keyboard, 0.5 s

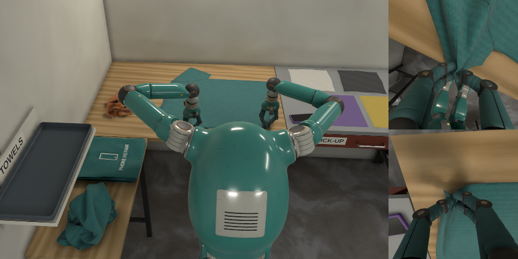R 389 1235 1576, 0 100 0, -100 0 5, 0, tips 0 -7 145, 12 7 147, -12 9 146. L -9 1220 1500, -1 100 1, 93 1 38, 0, tips 0 12 145, 12 -1 146, -12 -2 146. Base. Camera 2074, 0 63 78, 100 0 0

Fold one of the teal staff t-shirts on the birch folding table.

R> a6 r11 s54 L> r29 s49 e1
